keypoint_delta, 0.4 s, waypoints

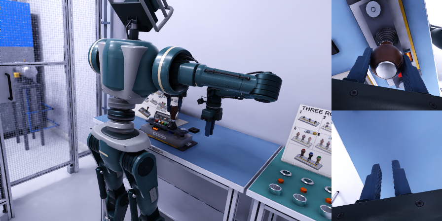R 237 418 1016, -1 100 1, 67 0 75, 19. L 71 364 1175, 1 100 0, -96 1 -28, 47. Base. Camera 540, 2 30 95, 100 -8 0

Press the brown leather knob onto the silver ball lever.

R501500501499500499499500499 L500500501510501502492501497
